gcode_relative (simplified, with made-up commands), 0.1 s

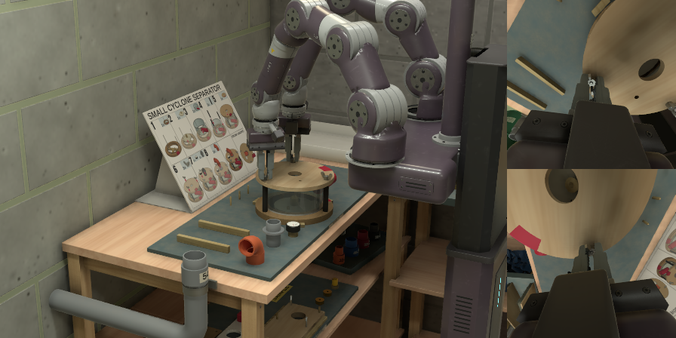R 429 -169 138, 0 0 -100, 95 31 0, 12. L 432 -5 138, 0 0 -100, -79 -61 0, 12. Base. Camera -494 1801 876, 44 -83 -34, -88 -47 0

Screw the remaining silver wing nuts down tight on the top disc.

T1 G91 G1 X0.0 Y0.0 Z0.0 A0.1 B-0.2 C-0.1 S0.0
T2 G91 G1 X0.0 Y0.0 Z0.0 A-0.1 B0.2 C0.1 S0.0
